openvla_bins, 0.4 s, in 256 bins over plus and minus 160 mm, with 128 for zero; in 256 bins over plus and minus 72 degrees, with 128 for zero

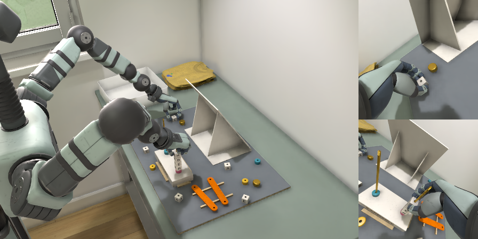R -7 104 1133, -4 61 79, 93 -26 24, 19, tips 13 22 105, 20 53 106, 5 54 105, -8 34 51. L -22 -10 1467, 20 92 33, -91 30 -30, 19, tips 13 -23 104, 20 -55 105, 5 -54 105, -9 -34 55. Base. Camera 1629, -7 -81 -58

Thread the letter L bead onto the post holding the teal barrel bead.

129 131 125 128 126 127 108 128 123 128 128 134 128 128 133 128 128 127 131 128 124 123 128 128 128 0 131 104 118 127 141 124 127 141 123 128 129 126 128 128 128
